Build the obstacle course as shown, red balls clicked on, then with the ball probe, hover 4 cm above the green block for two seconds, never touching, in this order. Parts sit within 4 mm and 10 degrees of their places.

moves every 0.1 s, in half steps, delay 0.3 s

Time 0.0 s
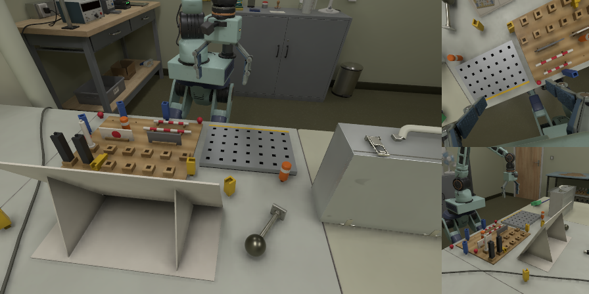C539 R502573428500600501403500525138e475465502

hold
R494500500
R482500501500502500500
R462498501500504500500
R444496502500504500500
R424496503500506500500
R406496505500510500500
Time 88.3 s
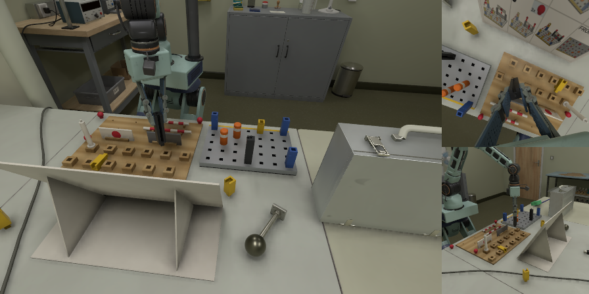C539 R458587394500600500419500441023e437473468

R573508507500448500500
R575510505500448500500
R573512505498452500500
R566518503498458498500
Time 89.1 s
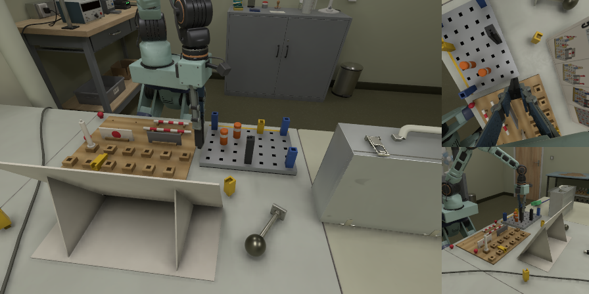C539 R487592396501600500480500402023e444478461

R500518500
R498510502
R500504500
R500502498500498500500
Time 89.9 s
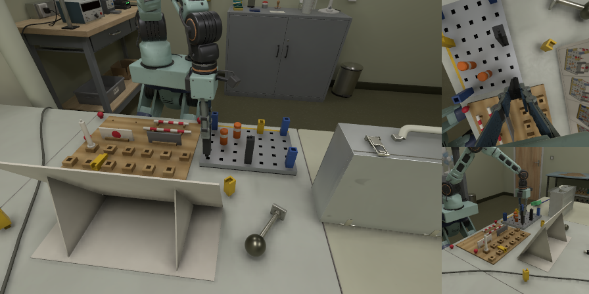C539 R491599396501600500490500401023e447482456

R504506498502500500500
R504510498
R502510498502500502500
R500508500
R500512500
R500512500
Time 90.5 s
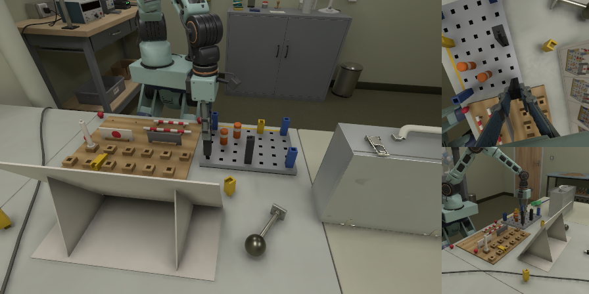C539 R492601396501600501490501401023e447483455

R500512500
R500510500
R500510500e508502499
R500510500e508502499
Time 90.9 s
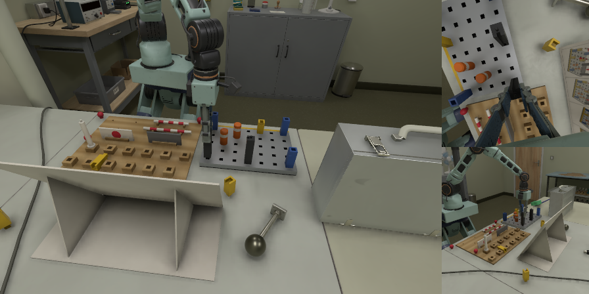C539 R492603396501600501490501401023e448484454

R500512500
R500510500
hold
R500500500
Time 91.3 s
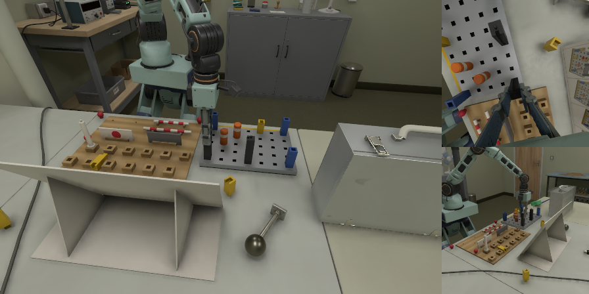C539 R492605396500600501490501401023e449485453

hold
hold
hold
hold
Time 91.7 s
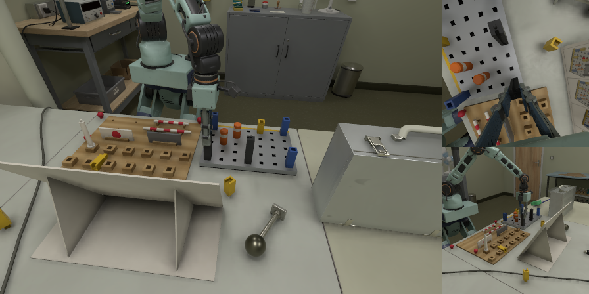C539 R492606396500600501490501401023e449485453

hold
R500500500500500500515
R500500500500500500511
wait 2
R500494500
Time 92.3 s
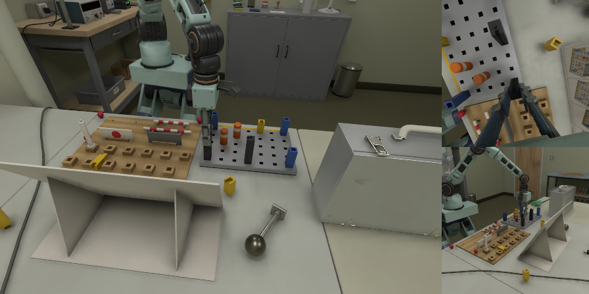C539 R492606396500600501490501401024e449485453

R500482500
R494466500500502498500
R480448497500508498500
R451446493500518498500
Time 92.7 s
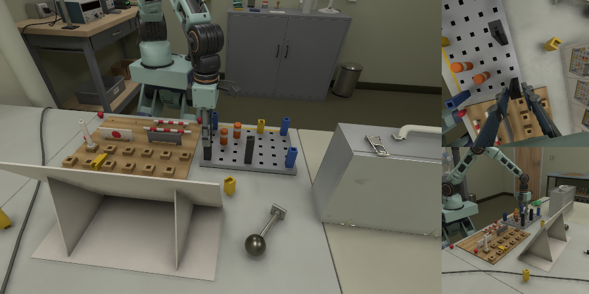C539 R492605396500600501490501401034e449485454

R415458490500528496500
R385474486500538494500
R374484483498544494500
R374492483498550494500
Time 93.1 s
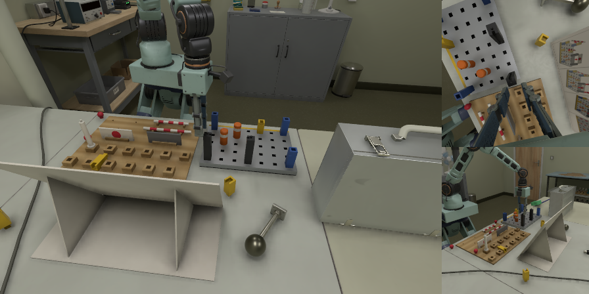C539 R485595395502600500481501402034e445480458

R378496483498552494500
R382498480496554494503
R390500476496552494500
R394500471496554496506
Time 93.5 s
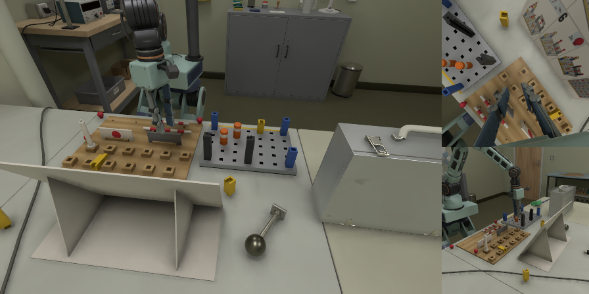C539 R458592391507600497448501414034e434474464

R397500465494554496500
R405500463492554499503
R407500456492552499500
R408500448492552499500
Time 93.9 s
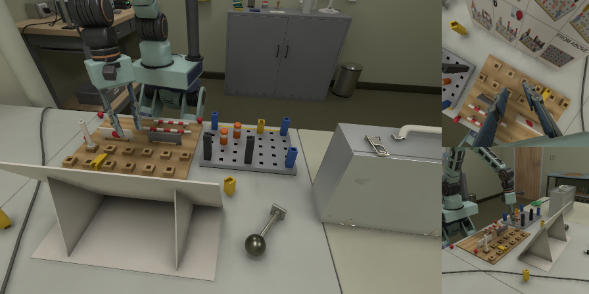C539 R434591385508599491419501442040e427473466

R412500444492554499500
R413500438492554499500
R417498434492552501500
R419498428492554503503
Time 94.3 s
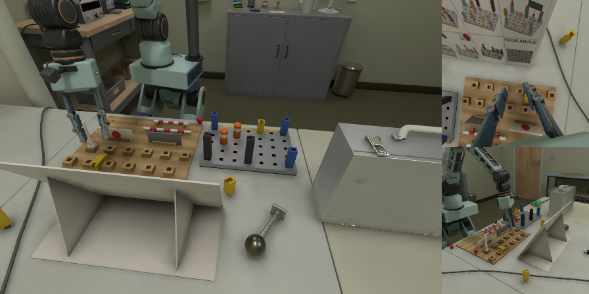C539 R414591375505598482402501478043e423476463

R418500418490554503500
R418504412490552503500
R415510410492550505500
R420518411492546505500
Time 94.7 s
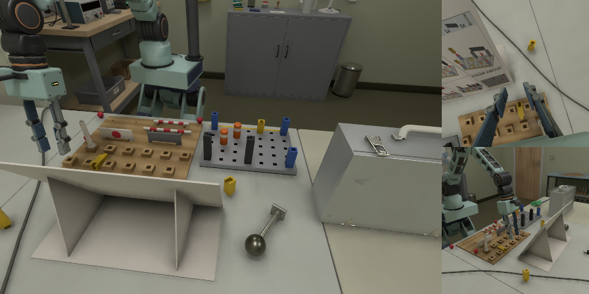C539 R396591360496597477402501519045e421482453

R428528421492538505500
R441536438494530504500
R461544457496522502500
R478544473496514502500
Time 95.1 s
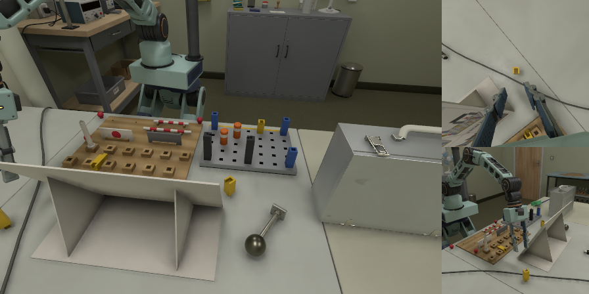C539 R380593343487596476413500549046e419498438

R491536489496508502500
R498524496
R500514500
R500508500
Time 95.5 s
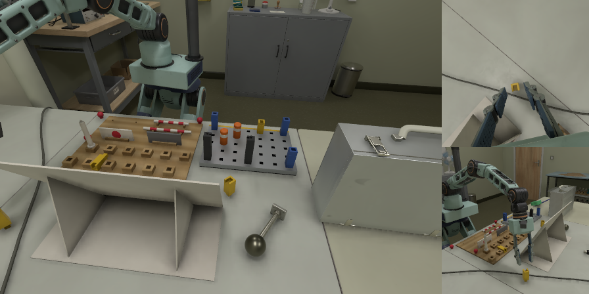C539 R370603333481595477424500565046e415515429

hold
hold
hold
R500506498
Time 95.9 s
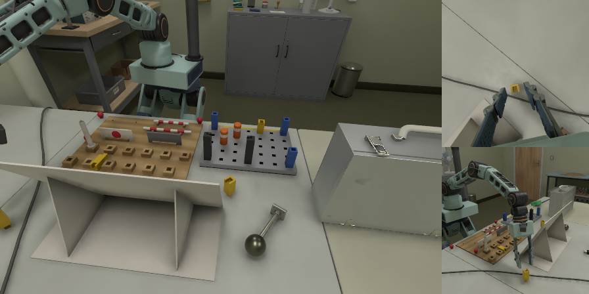C539 R370606333480595476424500565046e415516429

R500514496500502500500
R502524496500504500500
R502528496500506500500
R502532496
R500536498
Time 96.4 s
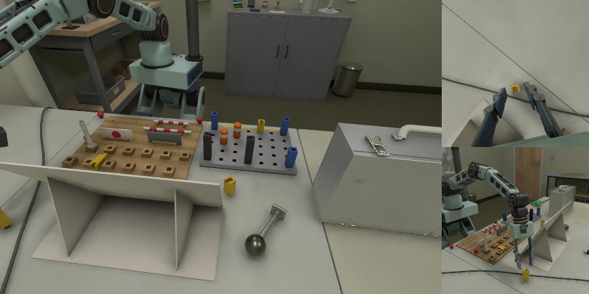C539 R370608332480595477425500566046e415517428

R500532500
R500524500
R500518500
R500512500
